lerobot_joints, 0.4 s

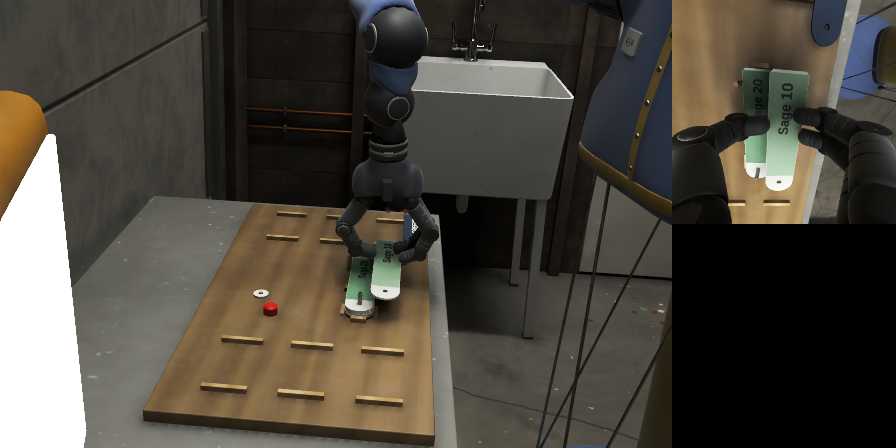R joints 104 14 -115 117 -66 7 25, 575 38 67, -6 -4 -100, -97 23 5, 30, tips 0 -28 159, 15 19 158, -15 29 161. Torso joints 660. Base. Camera 864 1174 606, -16 -91 -38, -99 16 4
{"j1.pos": 104.4, "j2.pos": 13.5, "j3.pos": -115.2, "j4.pos": 117.3, "j5.pos": -66.3, "j6.pos": 6.5, "j7.pos": 24.5, "grip.pos": 20, "thumb_x.pos": 0.0, "thumb_y.pos": -28.2, "thumb_z.pos": 158.8, "index_x.pos": 15.2, "index_y.pos": 19.2, "index_z.pos": 158.0, "middle_x.pos": -15.2, "middle_y.pos": 29.0, "middle_z.pos": 161.4, "t1.pos": 660.4, "forward.pos": 0.0, "left.pos": 0.0, "turn_left.pos": 0.0}

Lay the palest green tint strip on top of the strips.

{"j1.pos": 104.3, "j2.pos": 15.9, "j3.pos": -116.0, "j4.pos": 114.9, "j5.pos": -64.4, "j6.pos": 6.4, "j7.pos": 19.9, "grip.pos": 10, "thumb_x.pos": 0.0, "thumb_y.pos": -23.1, "thumb_z.pos": 156.3, "index_x.pos": 15.2, "index_y.pos": 19.4, "index_z.pos": 158.0, "middle_x.pos": -15.2, "middle_y.pos": 19.1, "middle_z.pos": 157.7, "t1.pos": 661.1, "forward.pos": 0.0, "left.pos": 0.0, "turn_left.pos": 0.0}
